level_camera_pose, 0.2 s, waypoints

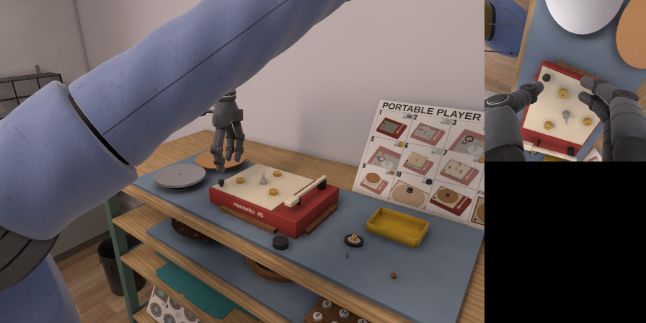R -55 373 914, -1 100 0, 37 1 93, 65, tips 0 -51 177, 15 36 178, -15 36 178. Base. Camera 506, -1 39 92, 100 3 0
R486593478499600500537501593065t500500500i500500500m500500500 B500500500

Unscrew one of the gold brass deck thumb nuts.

R492595475500600500552500585045t500512500i500488500m500488500
